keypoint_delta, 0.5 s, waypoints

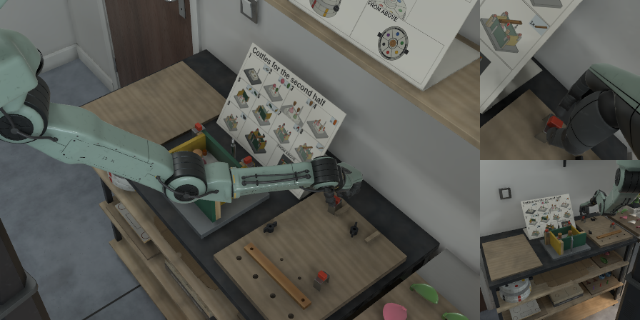R 274 1356 1133, 2 100 3, 65 -3 76, 10, tips 20 35 148, 21 77 150, 8 53 90, -13 48 80. Camera 1434, 0 73 69, 100 0 0

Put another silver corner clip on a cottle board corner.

R500500501507499505494500490t500507500i501489500m500500500r500501500
